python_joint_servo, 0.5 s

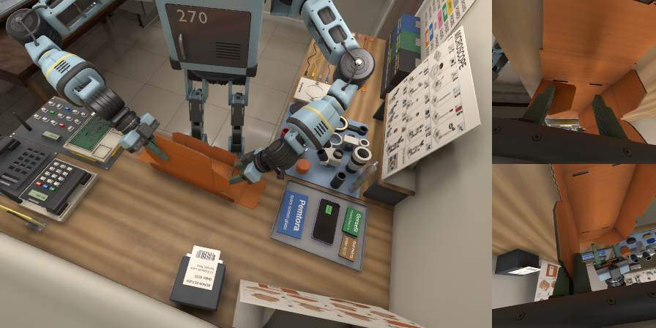R joints 76 45 -85 102 85 -39 -21, 482 -89 948, 24 66 -71, -94 33 0, 3. L joints 80 38 -102 80 120 -46 -90, 467 127 847, -8 -62 -78, 94 -30 15, 58. Torso joints 509. Base. Camera 907 141 1612, -53 2 -85, -7 100 7
right.servo_j([1.319, 0.788, -1.483, 1.783, 1.484, -0.676, -0.359])
right.gripper.move(0.003)
left.servo_j([1.389, 0.665, -1.775, 1.395, 2.098, -0.794, -1.577])
left.gripper.move(0.058)
torso.move(0.509)
base.move(0.000, 0.000, 0.000)

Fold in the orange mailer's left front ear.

right.servo_j([1.313, 0.785, -1.484, 1.777, 1.491, -0.672, -0.373])
right.gripper.move(0.000)
left.servo_j([1.443, 0.680, -1.876, 1.539, 1.966, -0.538, -1.278])
left.gripper.move(0.075)
